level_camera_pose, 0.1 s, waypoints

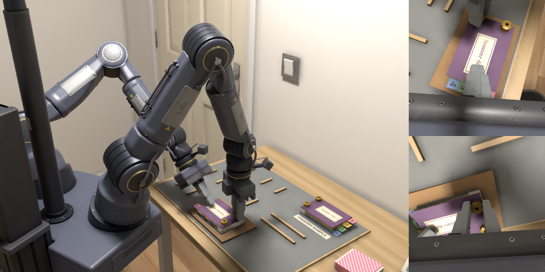R 85 748 1033, 0 100 0, 40 0 -92, 18. L 3 751 1099, 50 76 -42, -64 0 -77, 0. Base. Camera 805, -1 44 90, 100 2 0
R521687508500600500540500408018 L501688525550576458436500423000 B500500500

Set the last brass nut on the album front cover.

R521687508500600500452500412010 L500689525550576459437500422000
